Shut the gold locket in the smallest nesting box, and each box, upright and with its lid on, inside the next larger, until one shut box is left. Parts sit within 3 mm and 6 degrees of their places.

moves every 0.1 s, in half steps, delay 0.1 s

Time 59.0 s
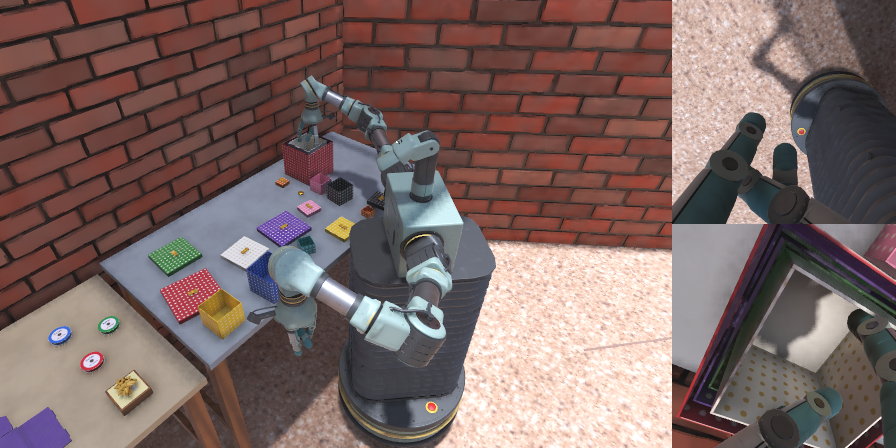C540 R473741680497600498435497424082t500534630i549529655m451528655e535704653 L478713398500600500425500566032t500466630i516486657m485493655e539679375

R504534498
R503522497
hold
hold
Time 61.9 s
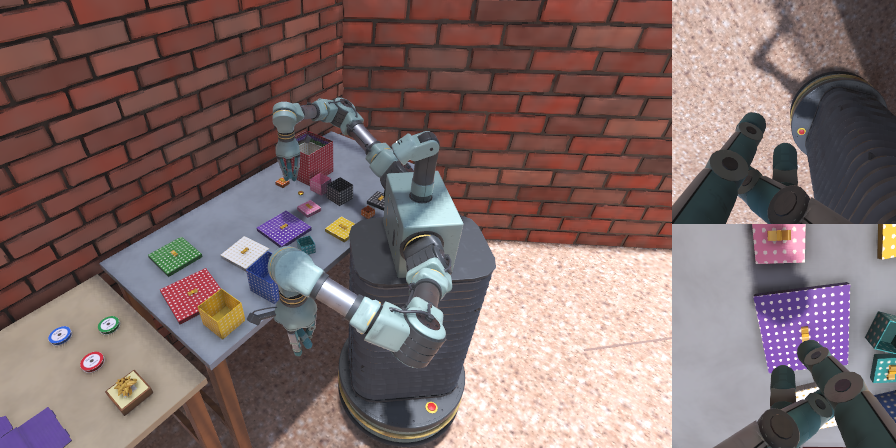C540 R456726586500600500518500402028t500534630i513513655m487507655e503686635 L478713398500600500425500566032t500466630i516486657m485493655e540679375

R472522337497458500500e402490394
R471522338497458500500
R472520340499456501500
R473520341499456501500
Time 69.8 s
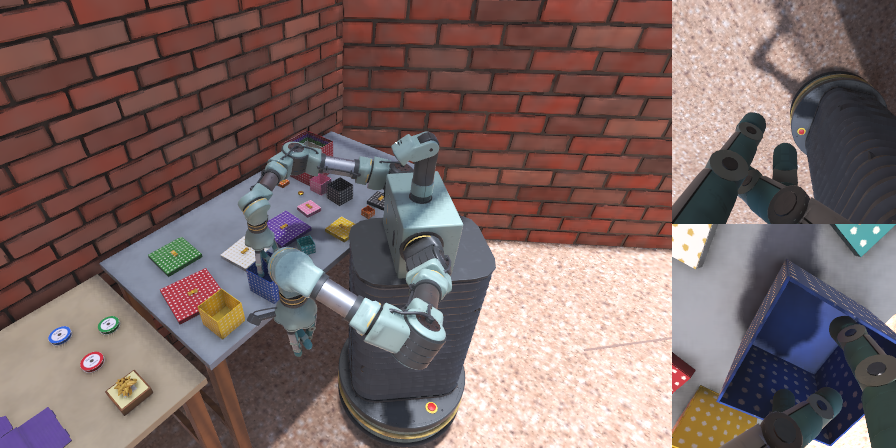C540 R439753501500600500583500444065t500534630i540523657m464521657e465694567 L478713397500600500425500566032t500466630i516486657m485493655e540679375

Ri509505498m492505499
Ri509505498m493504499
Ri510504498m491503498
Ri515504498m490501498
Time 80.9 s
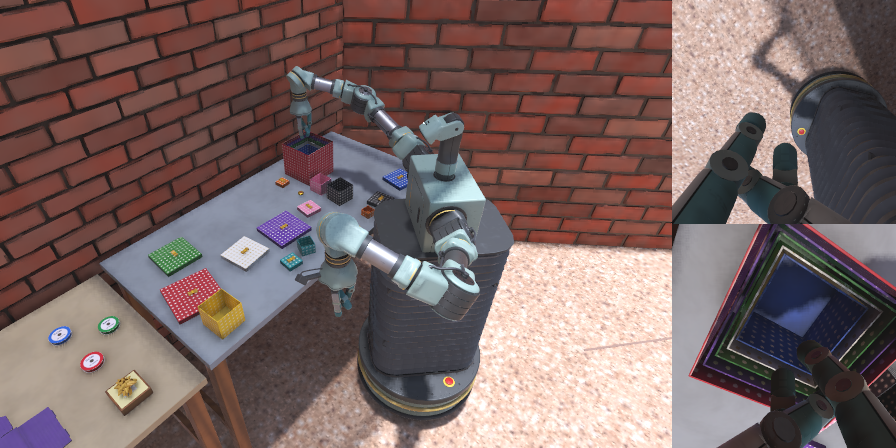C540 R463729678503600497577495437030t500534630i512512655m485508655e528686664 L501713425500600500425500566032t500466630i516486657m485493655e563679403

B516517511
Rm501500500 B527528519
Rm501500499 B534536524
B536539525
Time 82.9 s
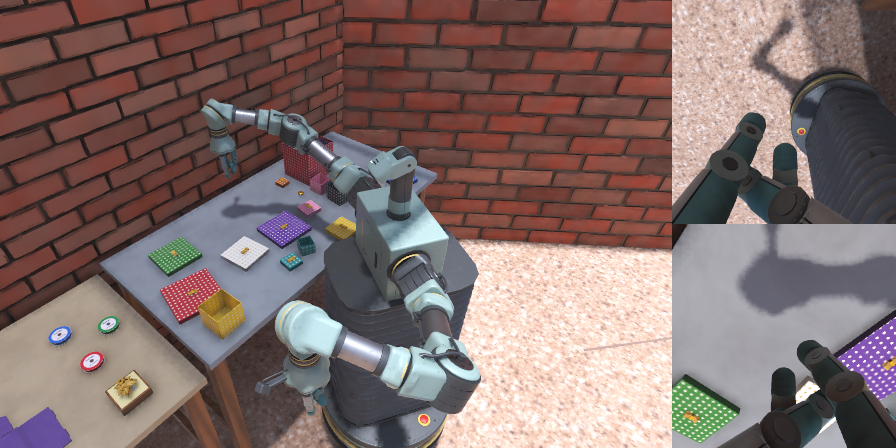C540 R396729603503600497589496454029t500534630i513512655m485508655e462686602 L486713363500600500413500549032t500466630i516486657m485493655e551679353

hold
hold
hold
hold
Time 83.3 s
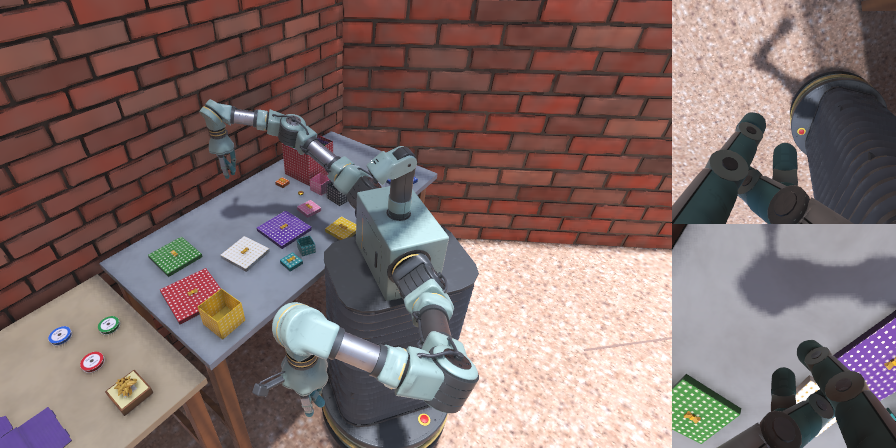C540 R394729602504600497589495454029t500534630i513512655m485508655e461686601 L484714362500600500413500549032t500466630i516486657m485493655e550679353

hold
hold
hold
hold
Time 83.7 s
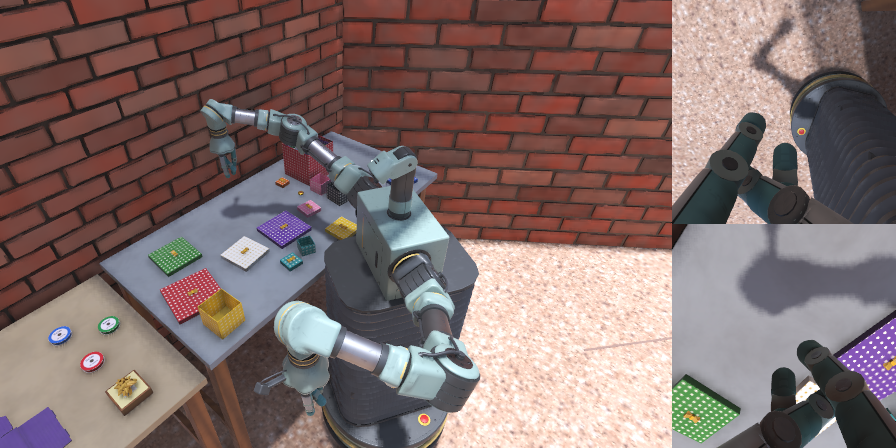C540 R395729602504600497589495454029t500534630i513512655m485508655e462686601 L485713363500600500413500549032t500466630i516486657m485493655e550679353

R505500477
R508502450500502500500
R511506409501504501500
R513508378501506501500
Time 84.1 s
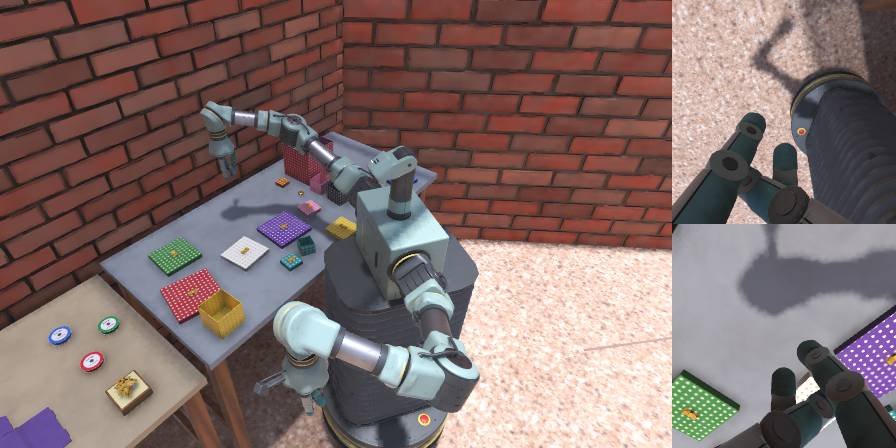C540 R395730597504600497589495454029t500534630i513512655m485508655e462686602 L485713362500600500413500549032t500466630i516486657m485493655e550679353

R515510355501506501500
R516510345499506501500
R517512341499506501500
R517512341499508501500
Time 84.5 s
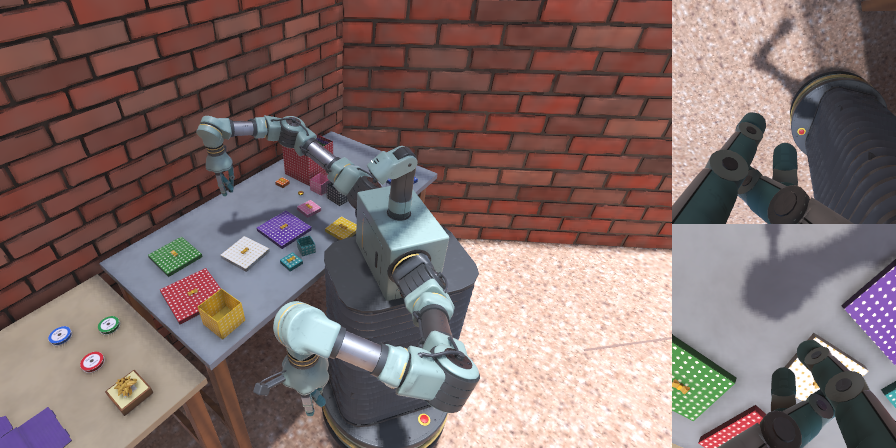C540 R397732573503600498587497451029t500534630i513512655m485508655e460687600 L485713362500600500413500549032t500466630i516486657m485493655e550679353

R517512341
R517512341500508500500
R514514341500508500500
R516514340499508501500
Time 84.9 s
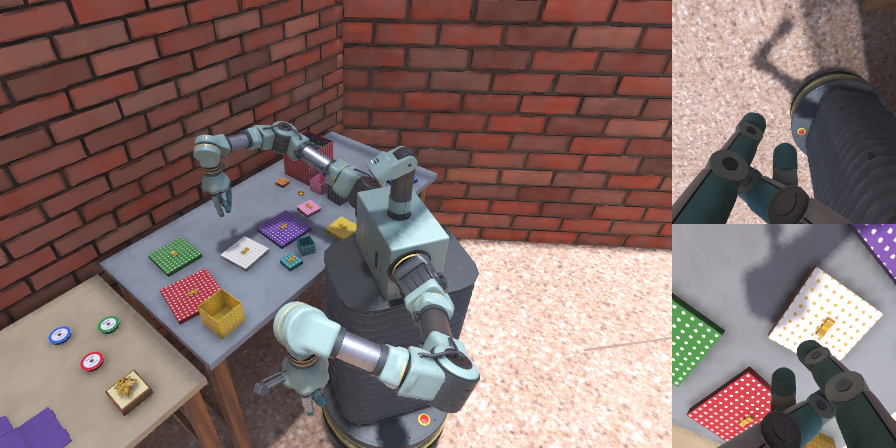C540 R400734545502600499585498447029t500534630i513512655m485508655e453688592 L485713362500600500413500549032t500466630i516486657m485493655e550679353

R517514341499506501500
R516512342500506503500
R516512342500506503500
R516512342500506503500
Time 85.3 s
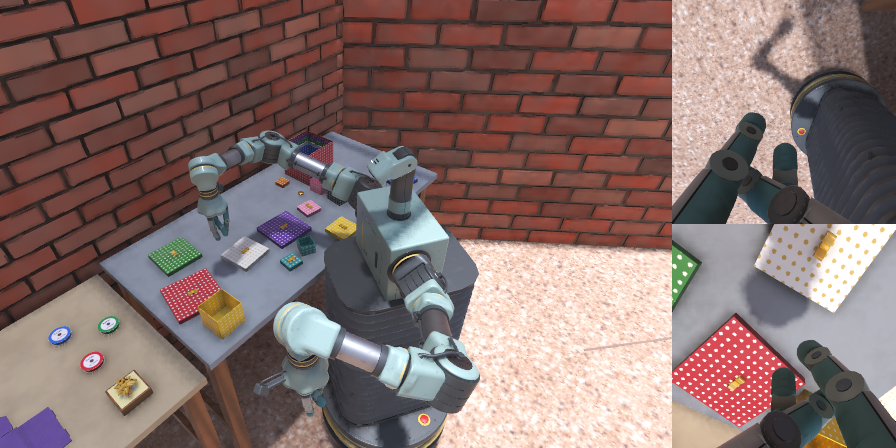C540 R402737518501600499583499444029t500534630i513512655m485508655e444689577 L485713362500600500413500549032t500466630i516486657m485493655e550679353

R516512342500508500500
R516514342500508500500
R515514347
R515512355499506501500
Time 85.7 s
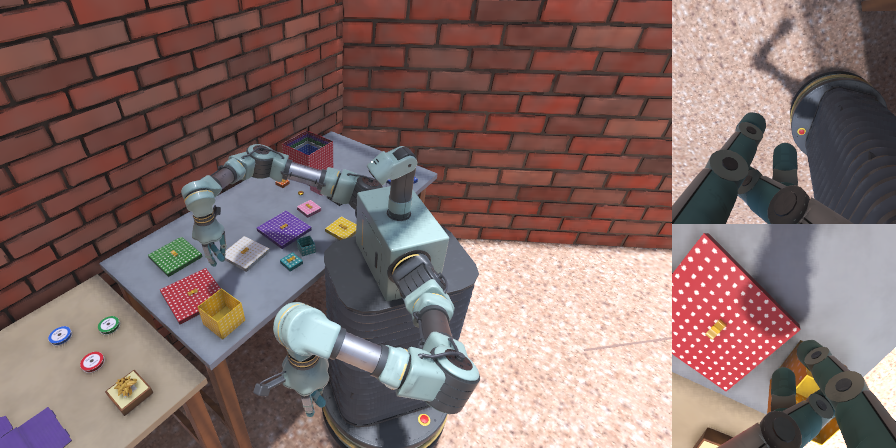C540 R404740490501600500580499440029t500534630i513512655m485508655e438689555 L485713362500600500413500549032t500466630i516486657m485493655e550679353

R514508376
R512508399500504503500
R507506428500504503500
R505502450
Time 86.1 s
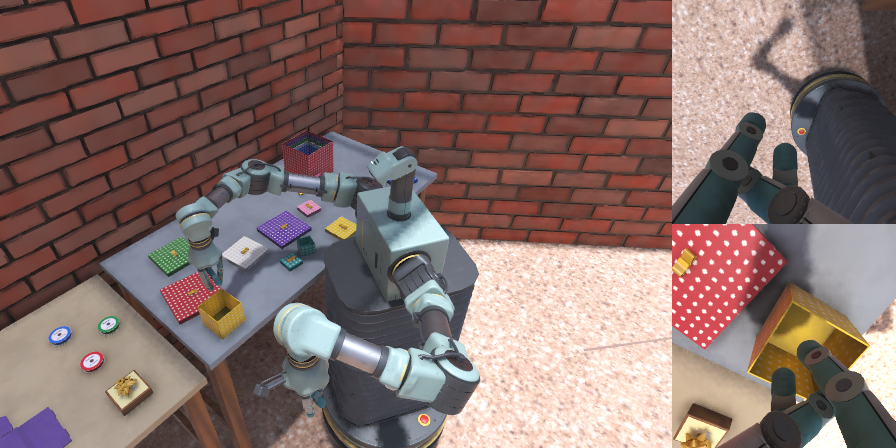C540 R406742469500600500579500438029t500534630i513512655m485508655e437690534 L485713362500600500413500549032t500466630i516486657m485493655e550679353

R503500476
hold
hold
hold
hold
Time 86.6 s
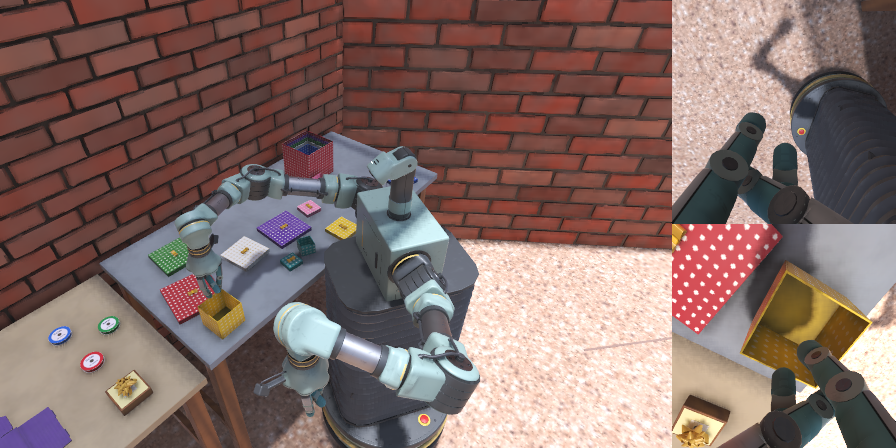C540 R406742464500600500578500437029t500534630i513512655m485508655e437691527 L485713362500600500413500549032t500466630i516486657m485493655e550679353

hold
hold
R500498506
hold
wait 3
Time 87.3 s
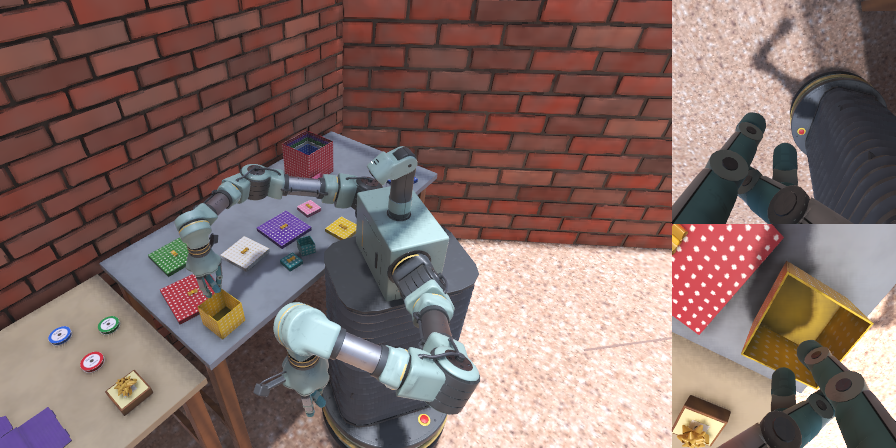C540 R406742464500600500578500438029t500534630i513512655m485508655e437691528 L485713362500600500413500549032t500466630i516486657m485493655e550679353

R503518503
R503540503
R503560503
R502566504499500499500
R502554504
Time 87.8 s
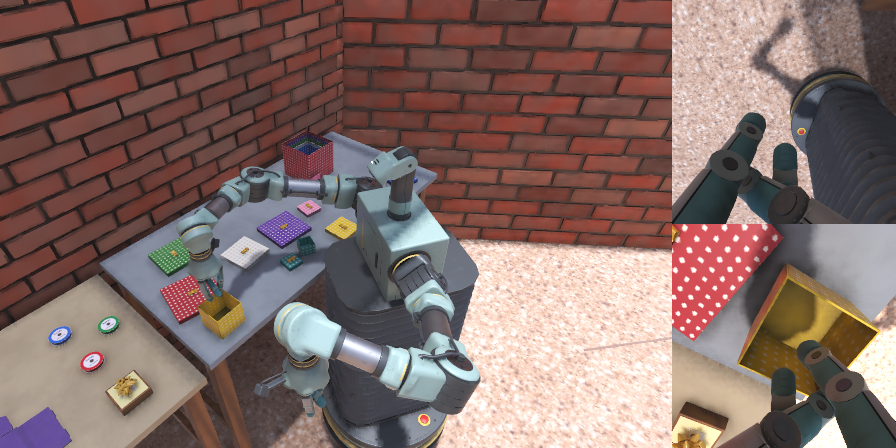C540 R406748464500600500578500438029t500534630i513512655m485508655e436694528 L485713362500600500413500549032t500466630i516486657m485493655e550679353

R503538503
R503518503
hold
hold
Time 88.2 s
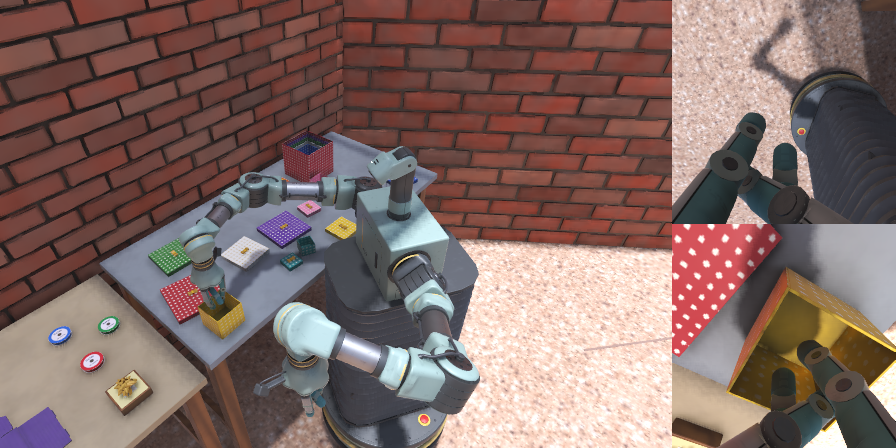C540 R406756464500600500578500437029t500534630i513512655m485508655e435700529 L485713362500600500413500549032t500466630i516486657m485493655e550679353

hold
Ri507499501m495503500
hold
Ri507500500m493504501
R503498503i506502500m489507502
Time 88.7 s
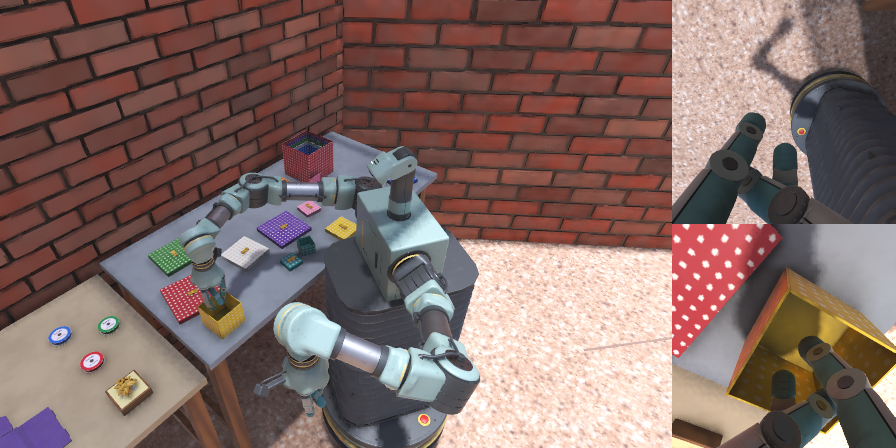C540 R406756464500600500578500437033t500534630i517511656m483510655e435700529 L485713362500600500413500549032t500466630i516486657m485493655e550679353

Ri507504501m489507502
Ri510506501m490506501
Ri510505501m491505500
Ri509505500m492505500
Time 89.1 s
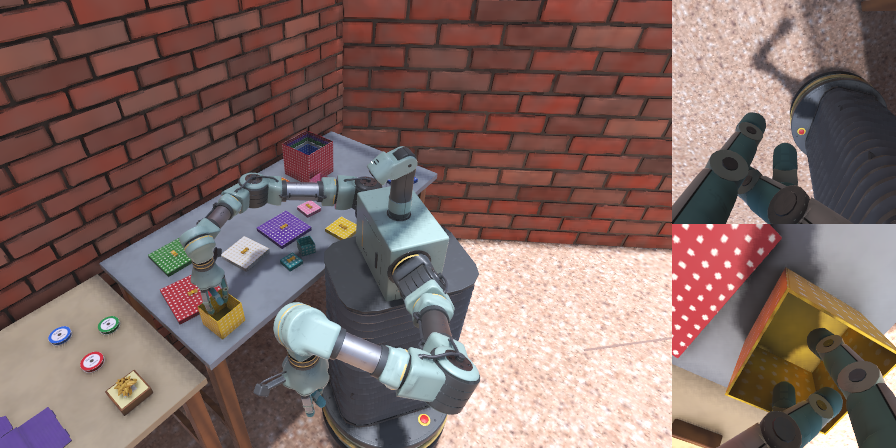C540 R406756464500600500578500437048t500534630i525515657m471517657e435700529 L485713362500600500413500549032t500466630i516486657m485493655e550679353

Ri509505500m491505500
Ri509505500m491505499
Ri510506499m492505499
Ri510505499m492504499
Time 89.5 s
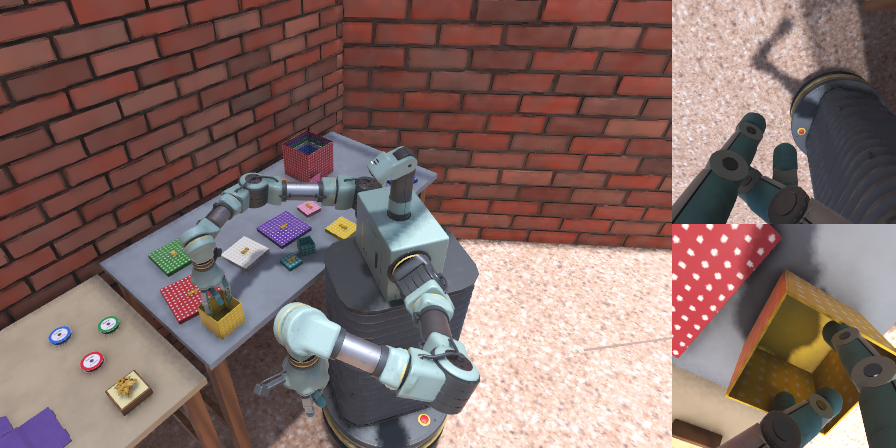C540 R406756464500600500578500437062t500534630i534520657m463522657e435700529 L485713362500600500413500549032t500466630i516486657m485493655e550679353

Ri511504499m488504499
Ri516503499m484503499
Ri517501499m483500499
Ri519499499m481499498
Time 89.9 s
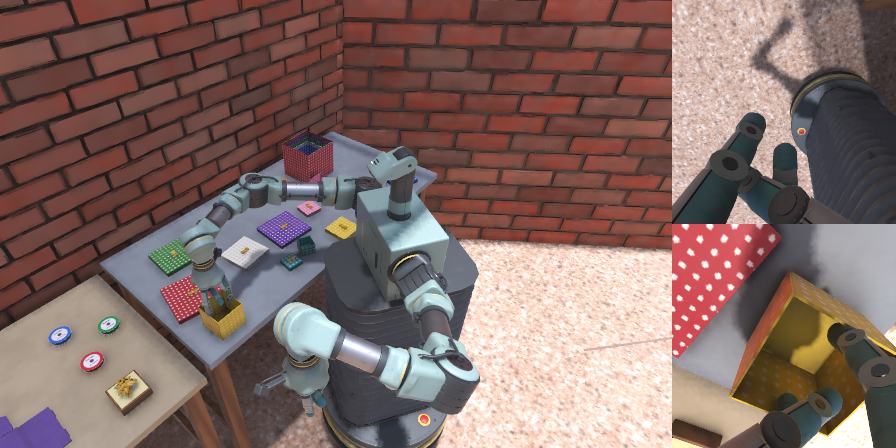C540 R406756464500600500578500437063t500534630i535523656m463524656e435700529 L485713362500600500413500549032t500466630i516486657m485493655e550679353

hold
hold
hold
R501474501
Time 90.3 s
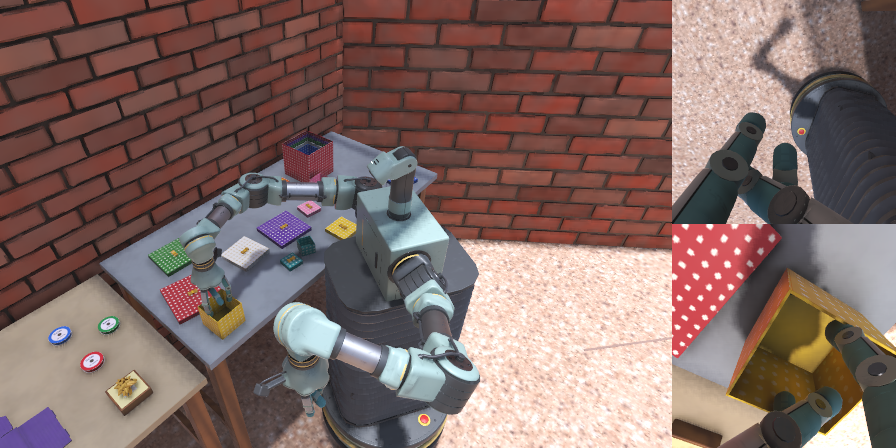C540 R406756464500600500578500437061t500534630i535521656m464521656e435700529 L485713362500600500413500549032t500466630i516486657m485493655e550679353

R501448501
R501422501
R503412503
R503424503
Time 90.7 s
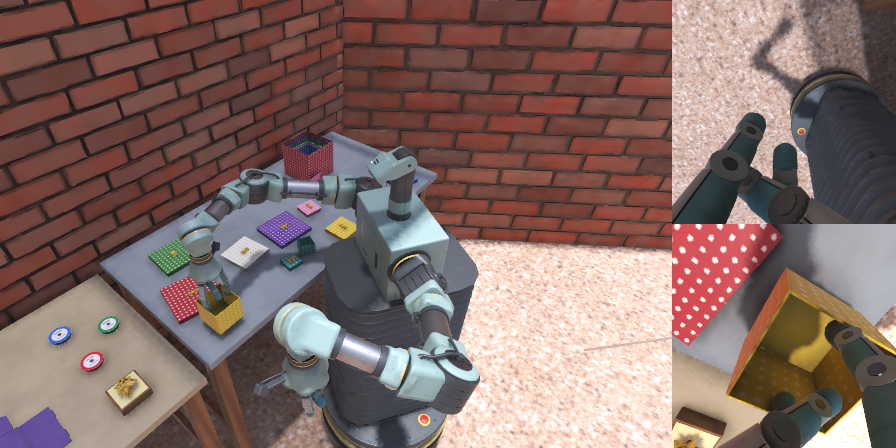C540 R406748464500600500578500437061t500534630i535521657m464521656e436696529 L485713362500600500413500549032t500466630i516486657m485493655e550679353

R502442504
R502468504
hold
R503494503
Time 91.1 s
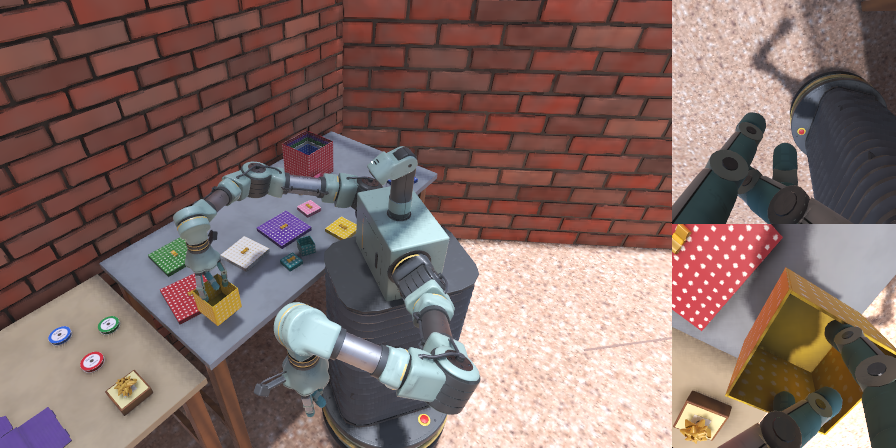C540 R406739464500600500578500437061t500534630i535521657m464521656e438689527 L485713362500600500413500549032t500466630i516486657m485493655e550679353

hold
hold
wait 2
B495497500
B486491500
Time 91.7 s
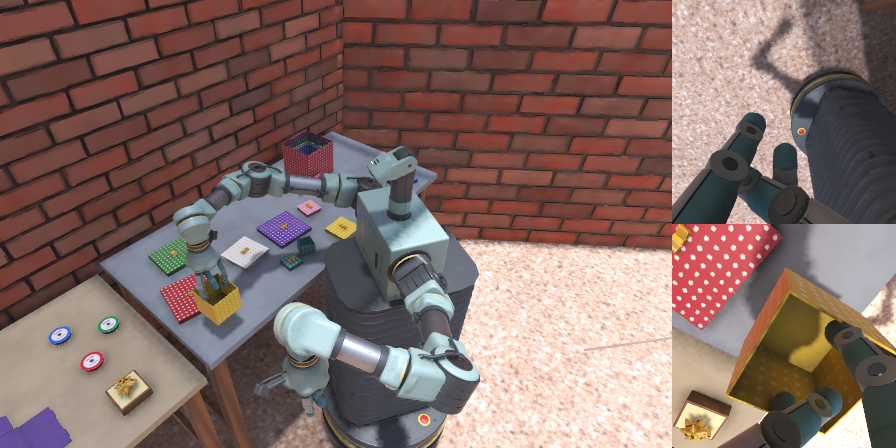C540 R406739464500600500578500437061t500534630i535521657m464521656e438688527 L485713362500600500413500549032t500466630i516486657m485493655e550679353

B476485500
B468479500
B460474500
B453470500
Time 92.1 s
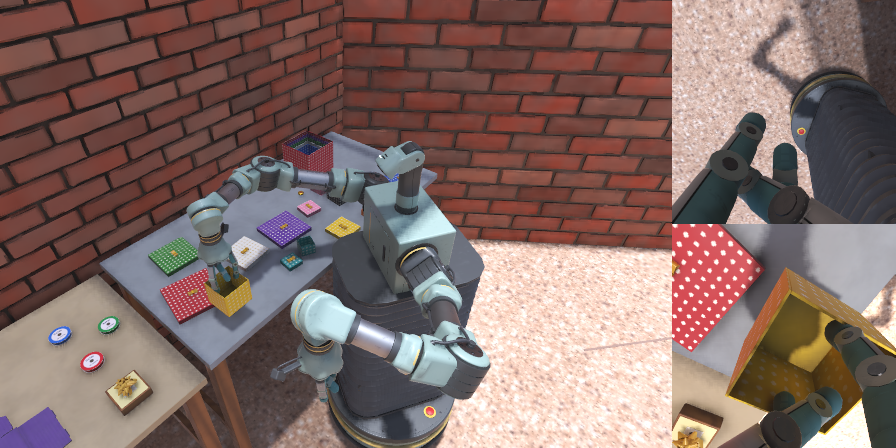C540 R415738474500600500578500438061t500534630i535521657m464521656e445688537 L493713372500600500413500549032t500466630i516486657m485493655e558679361

B448468499
B445466499
B444464500
B444464500
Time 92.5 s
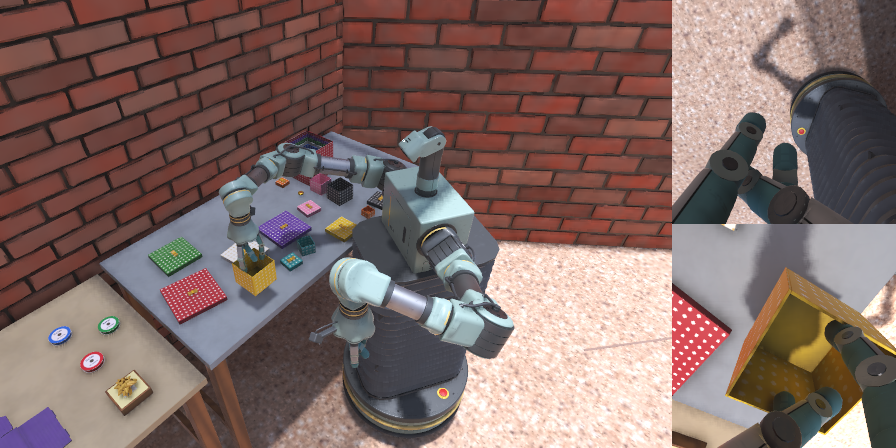C540 R433738495500600500578500437061t500534630i535521657m464521656e462688556 L511713393500600500413500549032t500466630i516486657m485493655e574679381

B447466500
B451469500
B457472500
B463477499
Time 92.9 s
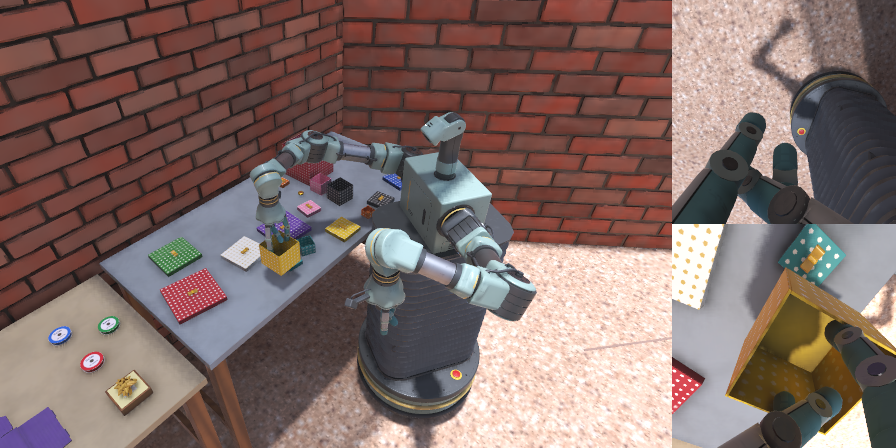C540 R450738516500600500578500437061t500534630i535521657m464521656e480688576 L528713413500600500413500549032t500466630i516486657m485493655e592679402

B472483499
B481488500
B491494500
B493496500
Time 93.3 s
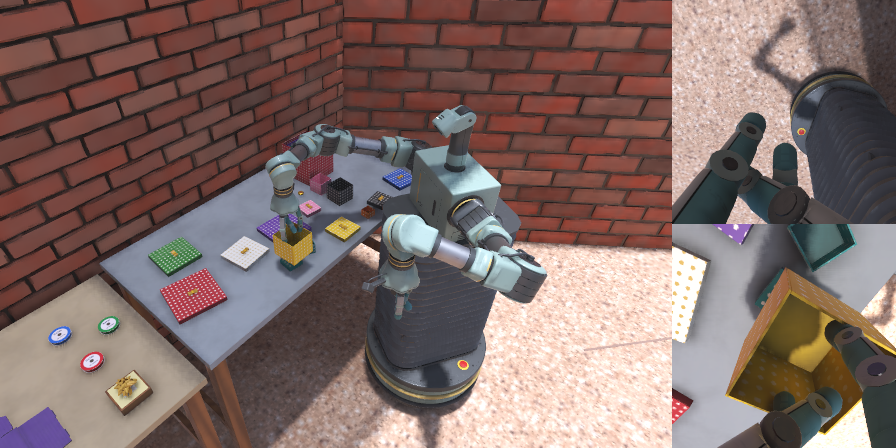C540 R459738526500600499578500437061t500534630i535521657m464521656e490689587 L537713423500600500413500549032t500466630i516486657m485493655e601679413

B486491500
B474483500
B462476500
B454471500
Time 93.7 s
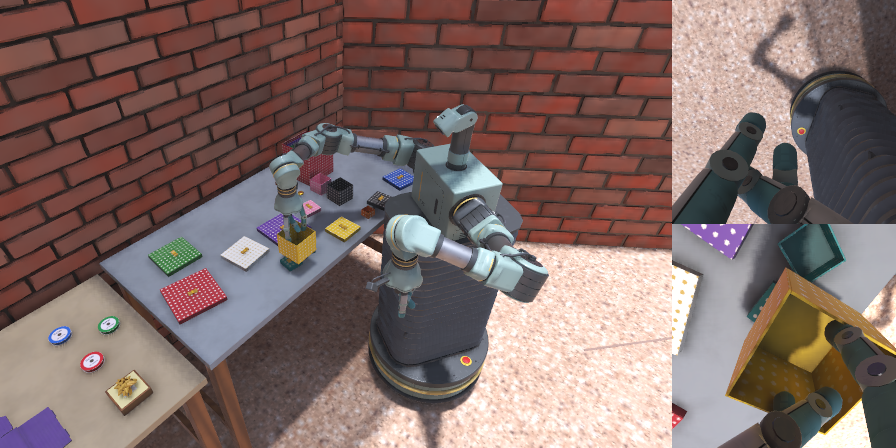C540 R463740531501600500578500437061t500534630i535521657m464521656e494688593 L541715428501600501413500549032t500466630i516486657m485493655e606679419

B450468500
B452469500
B457473500
B466479500
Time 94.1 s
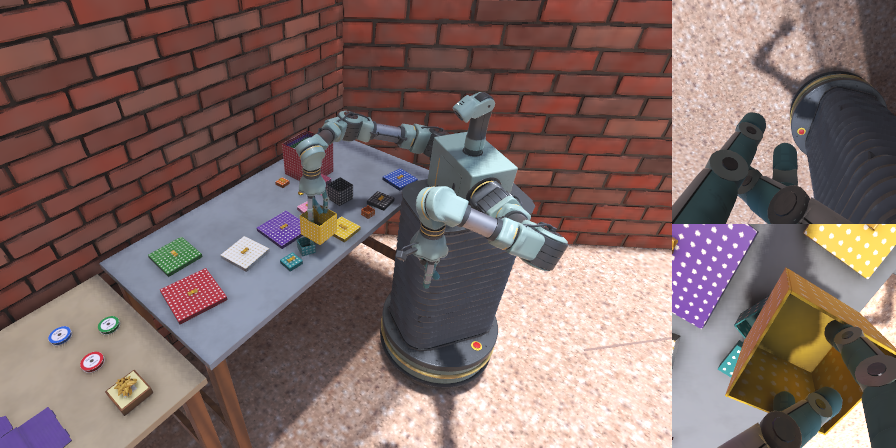C540 R481738552500600499578500437061t500534630i535521657m464521656e510688612 L559713449500600500413500549032t500466630i516486657m485493655e622679437

B477486500
B490494500
hold
hold
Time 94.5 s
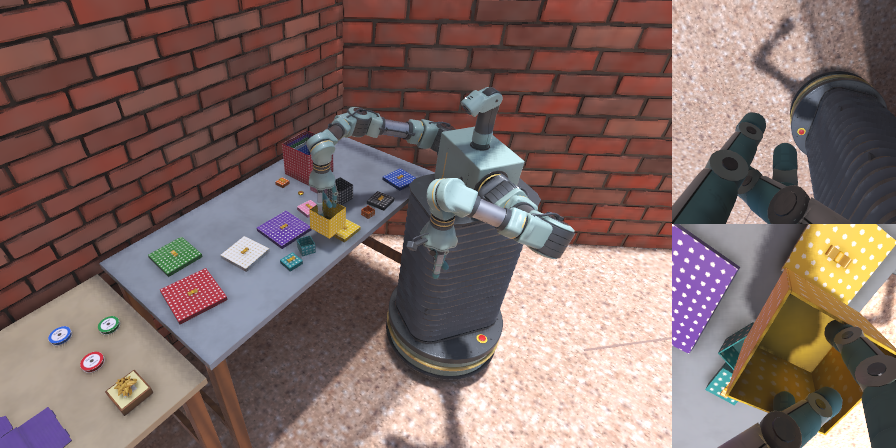C540 R487738559500600499578500437061t500534630i535521657m464521656e519689620 L565713456500600500413500549032t500466630i516486657m485493655e630679447

hold
hold
hold
hold
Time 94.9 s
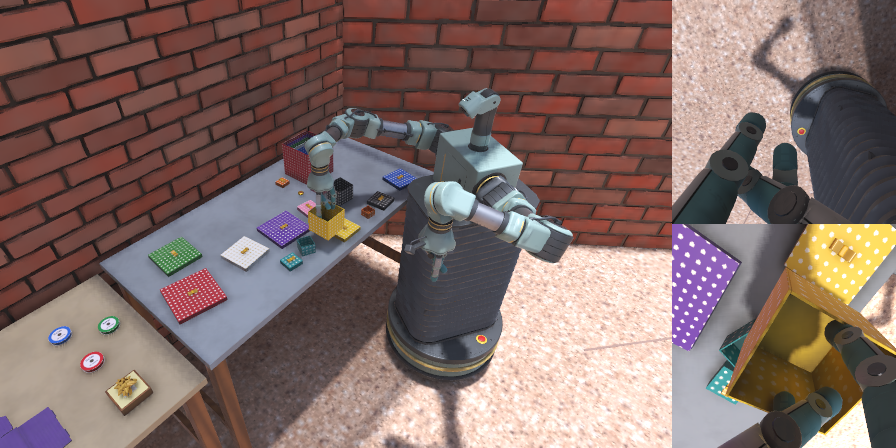C540 R486739558500600500578500437061t500534630i535521657m464521656e518688621 L565714455500600500413500549032t500466630i516486657m485493655e630679446

hold
hold
hold
hold
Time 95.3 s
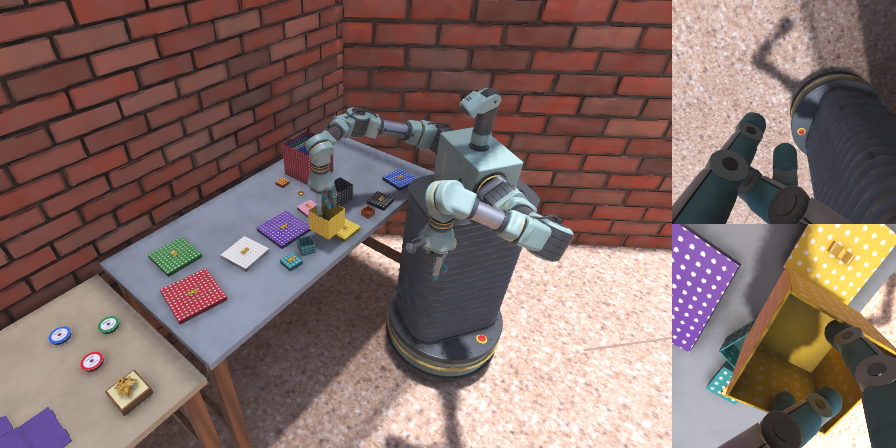C540 R487739558500600500578500437061t500534630i535521657m464521656e519688621 L565713455500600500413500549032t500466630i516486657m485493655e630679446

hold
R499490524
R493482548
R486470585
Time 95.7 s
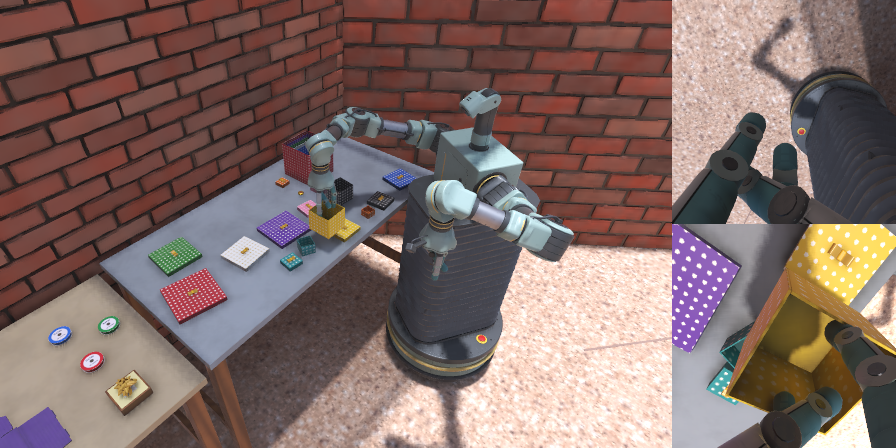C540 R486738559500600500578500437061t500534630i535521657m464521656e518688621 L565713455500600500413500549032t500466630i516486657m485493655e630679446

R480458615
R478450635
R477448645
R477448648
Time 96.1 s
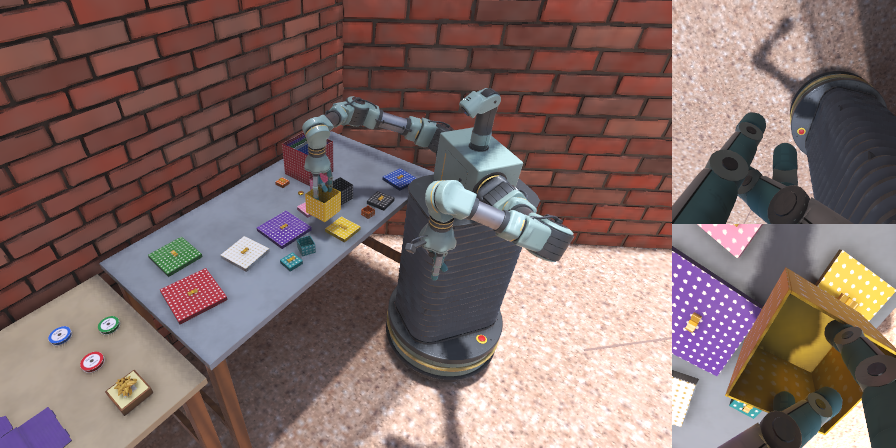C540 R483732578500600499578500437061t500534630i535521657m464521656e519684636 L565713456500600500413500549032t500466630i516486657m485493655e630679446

R475446649
R474446648
R472446649500502500500 L501498501
R475446649
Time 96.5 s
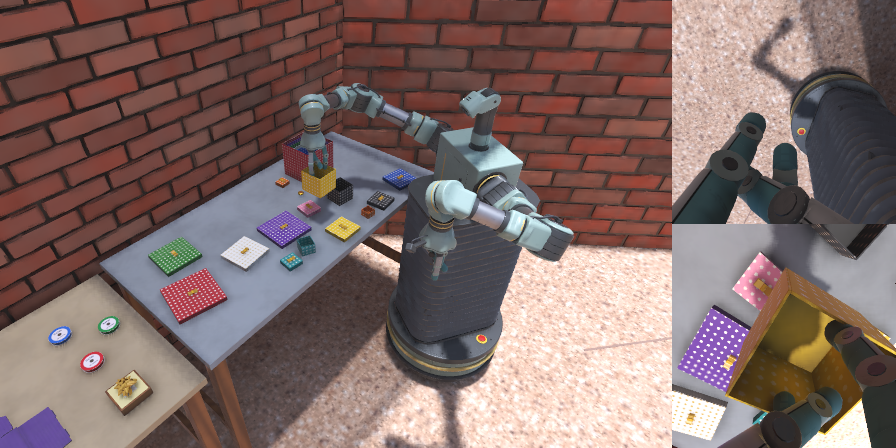C540 R478723604500600499578499437061t500534630i535521657m464521656e523679654 L565713455500600500413500549032t500466630i516486657m485493655e630679446

R474448651
R475448649
R474448648501500499500
R474446648
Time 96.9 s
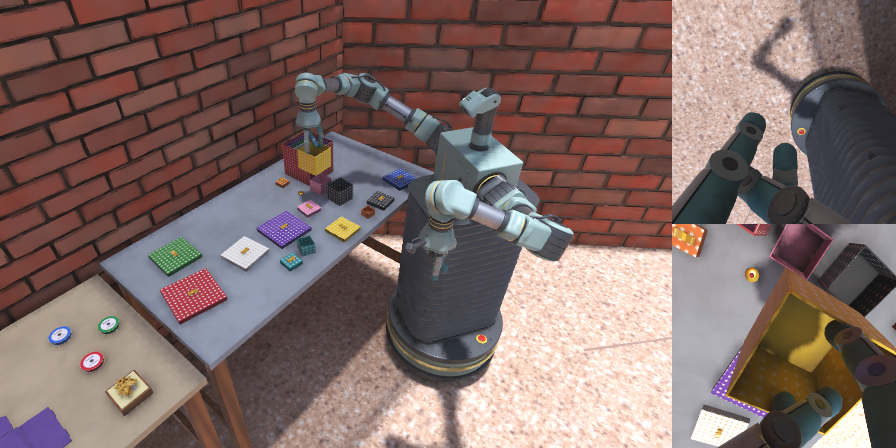C540 R473714629500600499577499437061t500534630i535521657m464521656e529674666 L565713456500600500413500549032t500466630i516486657m485493655e630679446

R475446647
R476450637500502500500
R479454625
R482464610
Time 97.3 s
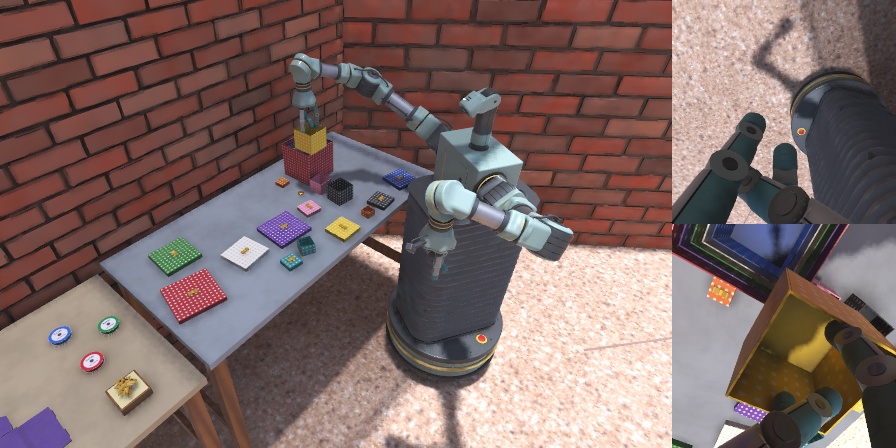C540 R468706654501600499577498436061t500534630i535521657m464521656e533670669 L565713456500600500413500549032t500466630i516486657m485493655e630679446

R486480588
R490494573
R495502553e463534446
R498502531e475528460
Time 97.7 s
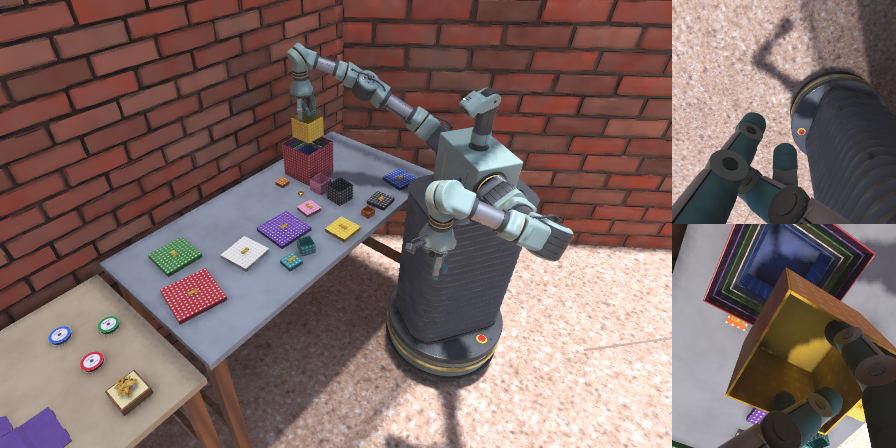C540 R465703669501600499577498436061t500534630i535521657m464521656e530670662 L565713456500600500413500549032t500466630i516486657m485493655e630679446

R503500514e487518479
Re495508490
hold
R506500500
